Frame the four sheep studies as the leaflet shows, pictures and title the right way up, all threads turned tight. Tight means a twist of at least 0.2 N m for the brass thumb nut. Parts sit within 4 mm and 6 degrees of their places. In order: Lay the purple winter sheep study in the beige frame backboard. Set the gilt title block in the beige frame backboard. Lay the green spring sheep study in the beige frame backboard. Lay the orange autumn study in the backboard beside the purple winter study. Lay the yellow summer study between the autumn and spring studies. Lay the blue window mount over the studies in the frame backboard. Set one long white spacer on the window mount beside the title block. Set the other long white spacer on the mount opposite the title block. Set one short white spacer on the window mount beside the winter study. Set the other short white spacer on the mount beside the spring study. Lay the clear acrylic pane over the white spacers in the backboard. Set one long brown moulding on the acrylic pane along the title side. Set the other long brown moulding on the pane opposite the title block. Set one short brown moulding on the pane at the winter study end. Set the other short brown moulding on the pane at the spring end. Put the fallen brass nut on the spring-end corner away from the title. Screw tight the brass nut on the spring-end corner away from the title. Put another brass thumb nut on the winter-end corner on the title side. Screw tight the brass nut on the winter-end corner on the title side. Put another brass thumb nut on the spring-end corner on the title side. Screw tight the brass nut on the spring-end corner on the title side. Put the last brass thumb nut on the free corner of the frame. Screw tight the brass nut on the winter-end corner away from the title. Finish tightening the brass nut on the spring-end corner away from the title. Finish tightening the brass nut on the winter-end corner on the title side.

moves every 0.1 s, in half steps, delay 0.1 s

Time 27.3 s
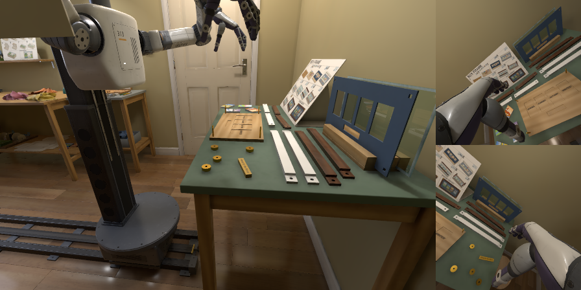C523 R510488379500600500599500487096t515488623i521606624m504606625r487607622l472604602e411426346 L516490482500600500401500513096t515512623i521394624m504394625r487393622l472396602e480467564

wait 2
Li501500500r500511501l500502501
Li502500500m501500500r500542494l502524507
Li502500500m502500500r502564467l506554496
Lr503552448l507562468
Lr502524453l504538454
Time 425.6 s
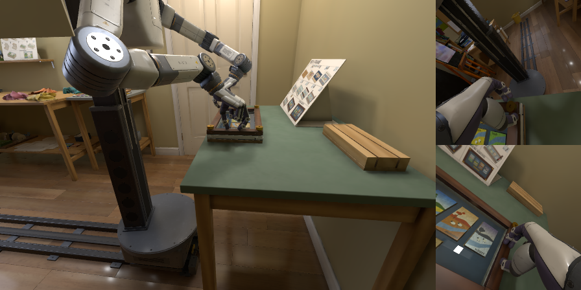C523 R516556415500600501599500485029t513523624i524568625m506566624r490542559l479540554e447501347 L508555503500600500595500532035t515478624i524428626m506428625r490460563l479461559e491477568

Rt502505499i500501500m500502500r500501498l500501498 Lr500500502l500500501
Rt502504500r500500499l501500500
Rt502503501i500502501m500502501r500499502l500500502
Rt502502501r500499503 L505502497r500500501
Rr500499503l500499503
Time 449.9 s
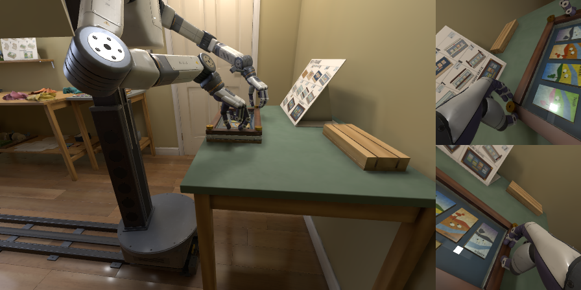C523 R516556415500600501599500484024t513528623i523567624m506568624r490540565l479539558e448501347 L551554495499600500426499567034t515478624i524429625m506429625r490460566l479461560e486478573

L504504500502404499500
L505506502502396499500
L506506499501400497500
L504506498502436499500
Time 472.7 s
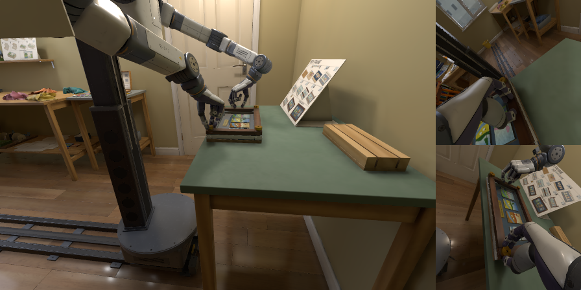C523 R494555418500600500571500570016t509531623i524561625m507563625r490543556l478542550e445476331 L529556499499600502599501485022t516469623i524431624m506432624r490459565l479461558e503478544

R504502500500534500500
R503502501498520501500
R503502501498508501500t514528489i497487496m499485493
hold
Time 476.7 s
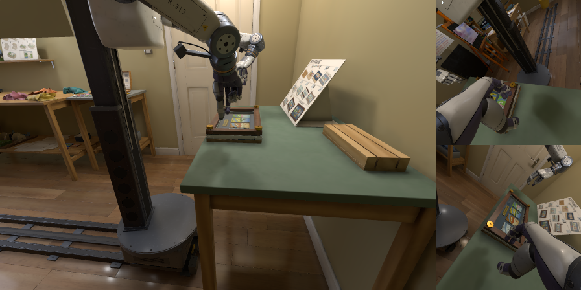C523 R506537394500600500518500598050t515514624i524579625m506579626r490541566l479539559e448453325 L532531522500600501580500560050t515486624i524421625m506421625r490459566l479461560e489466577

done
